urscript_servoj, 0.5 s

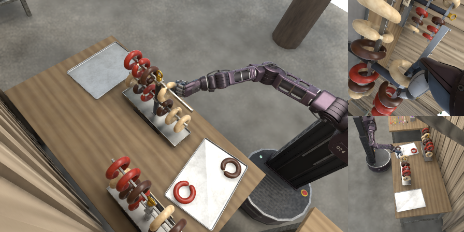R joints -29 81 41 76 41 -34 -45, 429 -729 287, 17 -94 -29, 97 21 -11, 22, tips 13 15 104, 13 63 106, 5 37 62, -8 34 55, -18 33 49. Torso joints 597. Base. Camera 983 -355 1158, -43 -27 -86, -68 72 12
servoj([-0.5076, 1.4072, 0.7101, 1.3317, 0.7159, -0.5858, -0.7867])
rq_move(184)
set_thumb([0.013, 0.015, 0.104])
set_index([0.013, 0.063, 0.106])
set_middle([0.005, 0.037, 0.062])
set_ring([-0.008, 0.034, 0.055])
set_little([-0.018, 0.033, 0.049])
set_torso([0.597])
set_base([0.000, 0.000, 0.0000])

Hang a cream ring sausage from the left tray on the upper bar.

servoj([-0.5071, 1.4265, 0.6874, 1.3132, 0.7210, -0.5695, -0.7694])
rq_move(221)
set_thumb([0.013, 0.023, 0.105])
set_index([0.013, 0.052, 0.106])
set_middle([0.005, 0.036, 0.062])
set_ring([-0.008, 0.034, 0.054])
set_little([-0.018, 0.033, 0.050])
